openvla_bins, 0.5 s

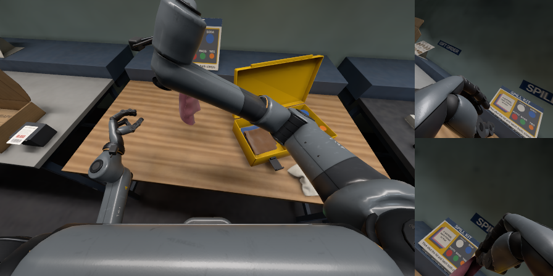R -73 -299 404, -4 -12 99, -4 -99 -12, 0, tips 14 39 124, 23 45 123, 6 48 125, -14 43 56. L -285 -85 555, 57 -56 60, 72 69 -6, 23, tips 17 -27 124, 25 -67 125, 6 -66 124, -13 -40 67. Base. Head 0 55. Camera 655, 0 -57 -82

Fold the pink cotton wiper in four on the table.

128 128 128 128 128 128 0 128 128 128 128 128 128 128 128 128 128 128 128 128 128 128 128 128 128 62 128 128 128 128 128 128 128 128 128 128 128 128 128 128 128 128 128
